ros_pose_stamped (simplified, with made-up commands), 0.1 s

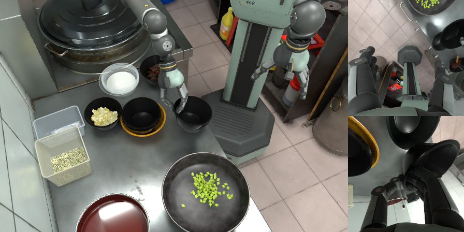R 611 -190 181, 39 36 -85, -27 93 26, 0, tips 0 -10 145, 23 10 147, 0 6 145, -23 8 146. L 558 122 388, 0 0 -100, 0 -100 0, 126, tips 0 76 145, 23 -74 147, 0 -74 147, -23 -74 147. Camera 1235 44 1067, -54 -21 -82, -36 93 0
right_pose: {position: {x: 0.6115, y: -0.1895, z: 0.1809}, orientation: {x: -0.103, y: 0.956, z: 0.163, w: 0.224}}
right_gripper: {position: 0.0000}
right_thumb: {thumb_x: 0.0000, thumb_y: -0.0104, thumb_z: 0.1449}
right_index: {index_x: 0.0230, index_y: 0.0096, index_z: 0.1466}
right_middle: {middle_x: 0.0000, middle_y: 0.0057, middle_z: 0.1452}
right_ring: {ring_x: -0.0230, ring_y: 0.0084, ring_z: 0.1461}
left_pose: {position: {x: 0.5580, y: 0.1221, z: 0.3882}, orientation: {x: -1.000, y: 0.000, z: 0.001, w: 0.001}}
left_gripper: {position: 0.1261}
left_thumb: {thumb_x: 0.0000, thumb_y: 0.0758, thumb_z: 0.1449}
left_index: {index_x: 0.0230, index_y: -0.0741, index_z: 0.1465}
left_middle: {middle_x: 0.0000, middle_y: -0.0741, middle_z: 0.1465}
left_ring: {ring_x: -0.0230, ring_y: -0.0741, ring_z: 0.1465}

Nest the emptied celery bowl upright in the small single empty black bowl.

right_pose: {position: {x: 0.5764, y: -0.1978, z: 0.1618}, orientation: {x: -0.046, y: 0.962, z: 0.190, w: 0.189}}
right_thumb: {thumb_x: 0.0000, thumb_y: 0.0026, thumb_z: 0.1392}
right_index: {index_x: 0.0230, index_y: -0.0010, index_z: 0.1419}
right_middle: {middle_x: 0.0000, middle_y: 0.0009, middle_z: 0.1428}
right_ring: {ring_x: -0.0230, ring_y: -0.0010, ring_z: 0.1417}
left_pose: {position: {x: 0.5580, y: 0.1223, z: 0.3882}, orientation: {x: -1.000, y: 0.000, z: 0.001, w: 0.001}}
